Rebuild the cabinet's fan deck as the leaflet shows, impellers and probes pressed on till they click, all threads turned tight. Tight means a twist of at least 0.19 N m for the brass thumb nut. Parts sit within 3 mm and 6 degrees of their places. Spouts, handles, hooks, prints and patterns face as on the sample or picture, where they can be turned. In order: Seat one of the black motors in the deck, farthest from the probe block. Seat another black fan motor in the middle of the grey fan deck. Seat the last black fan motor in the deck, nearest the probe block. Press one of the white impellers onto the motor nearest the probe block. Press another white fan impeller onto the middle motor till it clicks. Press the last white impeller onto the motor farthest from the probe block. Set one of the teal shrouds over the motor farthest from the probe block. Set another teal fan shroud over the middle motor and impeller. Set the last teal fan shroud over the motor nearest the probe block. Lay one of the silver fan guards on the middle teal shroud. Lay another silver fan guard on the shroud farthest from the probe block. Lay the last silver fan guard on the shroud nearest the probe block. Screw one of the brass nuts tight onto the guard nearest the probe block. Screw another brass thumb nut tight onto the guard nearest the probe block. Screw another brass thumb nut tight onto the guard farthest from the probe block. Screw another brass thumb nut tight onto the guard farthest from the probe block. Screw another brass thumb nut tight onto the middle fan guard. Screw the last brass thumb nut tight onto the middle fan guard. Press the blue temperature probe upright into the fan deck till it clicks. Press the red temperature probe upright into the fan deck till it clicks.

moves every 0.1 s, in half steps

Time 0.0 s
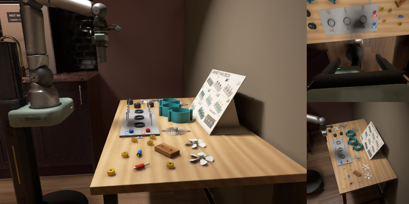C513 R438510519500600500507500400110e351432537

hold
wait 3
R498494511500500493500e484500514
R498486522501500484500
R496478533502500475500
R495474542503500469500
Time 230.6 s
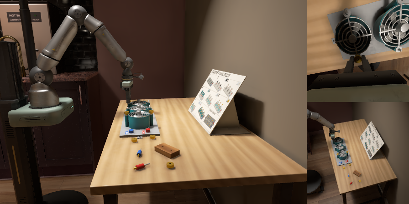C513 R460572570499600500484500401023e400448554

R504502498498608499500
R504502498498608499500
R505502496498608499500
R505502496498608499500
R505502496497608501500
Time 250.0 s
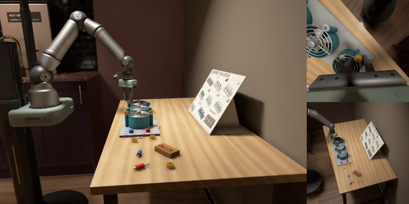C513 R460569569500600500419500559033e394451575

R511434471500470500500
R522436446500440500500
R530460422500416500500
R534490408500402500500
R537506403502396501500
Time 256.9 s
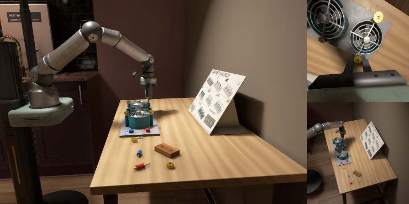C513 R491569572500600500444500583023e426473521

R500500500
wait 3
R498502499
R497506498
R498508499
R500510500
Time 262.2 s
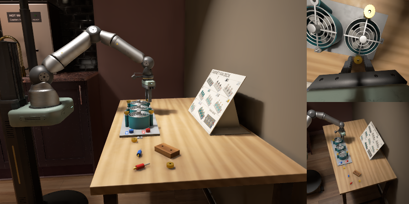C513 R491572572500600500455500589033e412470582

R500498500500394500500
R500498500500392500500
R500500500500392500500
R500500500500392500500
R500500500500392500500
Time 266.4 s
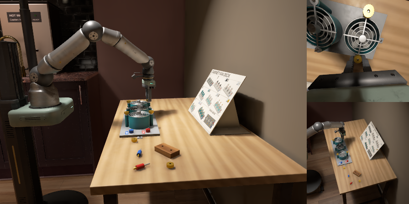C513 R491572572500600500475500597023e426471526

R501500498500608500500
R500500500500608500500
R500500500500608500500
R500500500500608500500
R500500500500608500500
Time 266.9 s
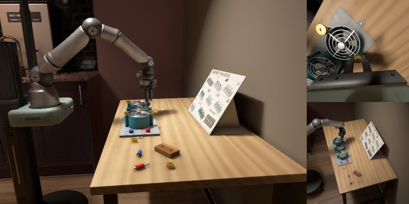C513 R491572572500600500570500571023e423467535

R502500501500606500500
R502500501500606500500
R502500501500608500500
R502500501500608500500
R502500501500608500500
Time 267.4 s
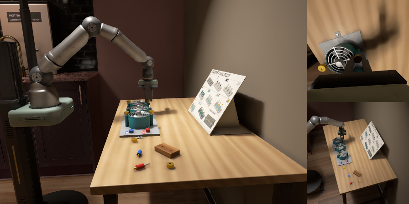C513 R491572572500600500599500487023e420464544

R502500501500608500500
R503500502500606500500
R504500500500606500500
R504500500500608500500
R504500500500608500500
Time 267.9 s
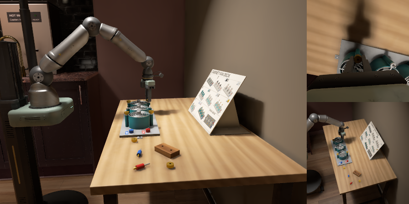C513 R491572572500600500530500405023e418463553

R504500500500608500500
R504500500500608500500
R504500500500608500500
R504500498500606500500
R504500498498606499500
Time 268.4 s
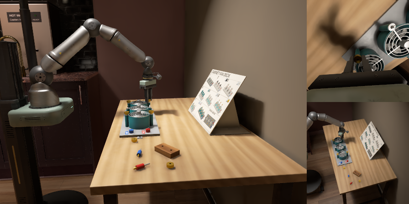C513 R491572572500600500442500419023e416464562

R504500498498608499500
R504502498498608499500
R504502498498608499500
R504502498498608499500
R502502497498608499500
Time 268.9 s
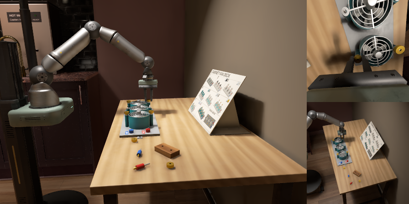C513 R491572572500600500402500518023e414466572

R502502497500606500500
R502502497500608500500
R501502498499608502500
R501502498499608502500
R501502498500606500500
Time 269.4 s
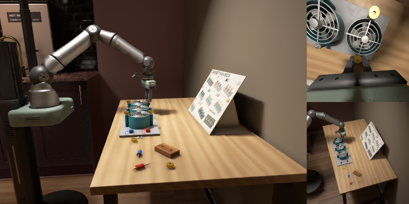C513 R491572572500600500456500590023e412470581

R501502498500600500510e494524539
R501502498500562500500
R500502500
R498500499499502502500
R500500500499492502500
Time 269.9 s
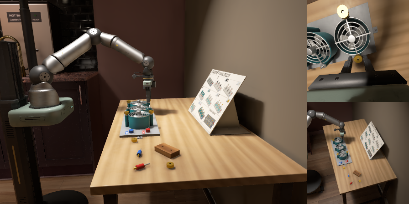C513 R491572572500600500512500599033e412473586

R500502500500454500500
R498500499500414500500
R498500499500396500500
R502500501500392500500
R500500500500392500500
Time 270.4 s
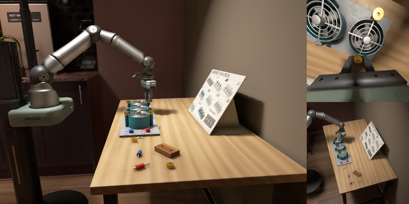C513 R491572572500600500441500581033e413469580

R500500500500394500500
R500500500500394500500
R500500500500392500500
R500500500502392501500
R500500500502392501500
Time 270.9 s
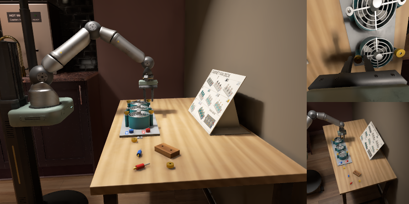C513 R491572572500600500400500491033e415466570

R500498500500394500500
R500498500500394500500
R500500500500392500500
R500502500500392500500
R500500500500392500500
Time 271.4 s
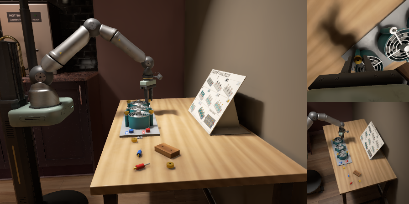C513 R491572572500600500456500410033e417463561

R500500500500394500500
R500500500500394500500
R500500500500392500500
R500500500500392500500
R500500500500392500500
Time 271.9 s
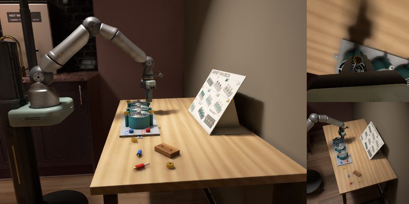C513 R491572572500600500555500416033e419463551

R500500500500394500500
R500500500500394500500
R500500500500392500500e506506475
R500500500500392500500
R499500502500394500500
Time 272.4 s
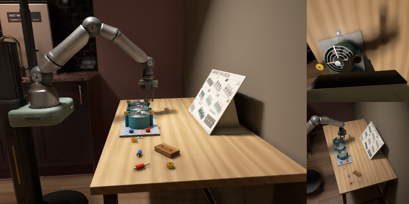C513 R491572572500600500600500504033e421464543

R500500500500394500500
R500502500500392500500
R500502500500392500500
R501500498500394500500
R500500500500392500500
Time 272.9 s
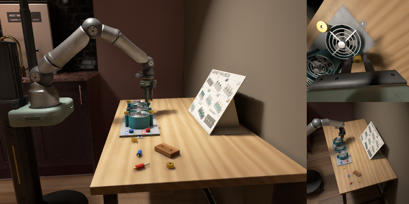C513 R491572572500600500548500587033e424468534

R500500500500392500500
R500500500500394500500
R500500500500394500500
R500500500500400500500e509520463
R498502499500438500500
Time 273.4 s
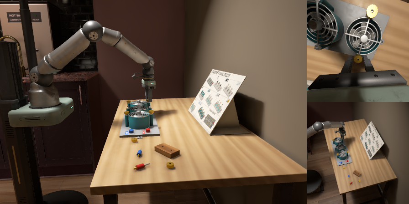C513 R491572572500600500460500592033e426472525

hold
R499500502500498500500
R500500500500500500467
hold
hold
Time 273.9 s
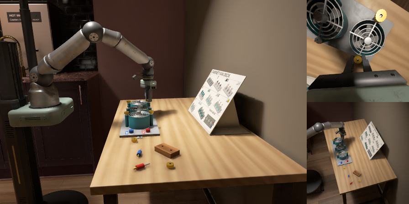C513 R491572572500600500444500583023e426473524

hold
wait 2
R501500498500546500500
R501500498500592500500
R501500498500608500500
R501500498500608500500
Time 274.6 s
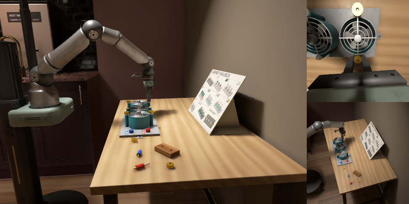C513 R491572572500600500495500600023e425470528

R501500498500608500500
R500500500500608500500
R500500500500608500500
R502500501500608500500
R502500501500608500500
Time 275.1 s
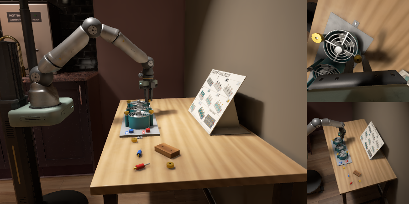C513 R491572572500600500577500564023e423466537

R502500501500606500500
R502500501500606500500
R502500501500608500500
R502500501499608502500
R502500501499608502500
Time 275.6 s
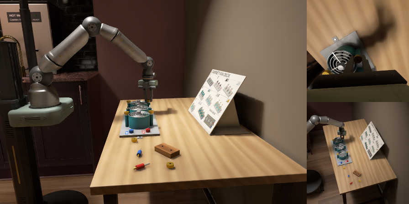C513 R491572572500600501590500457023e420464546

R503500499500606500500
R504500500500606500500
R504500500500608500500
R504500500500608500500
R504500500500608500500
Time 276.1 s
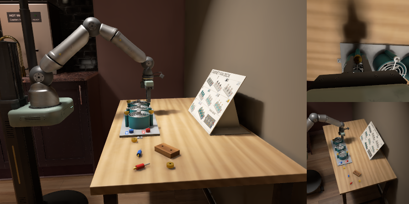C513 R491572572500600501510501401023e418463555

R503500499498608499500
R503500499498608499500
R504500498500608500500
R504500498500608500500
R504500498498608499500
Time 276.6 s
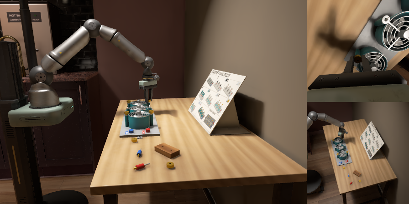C513 R491573572500600501420501440023e416464564

R504500498498606499500
R504500498498606499500
R504500498497608501500
R502500497499608502500
R502500497500608500500
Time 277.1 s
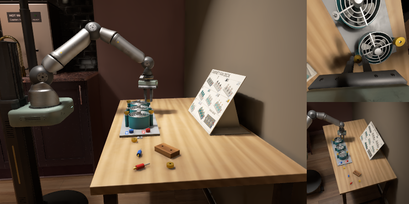C513 R491573572500600500407500538023e414467574

R501500498500608500500
R501500498500608500500
R501500498500608500500
R501500498499608502500
R501500498499600502510
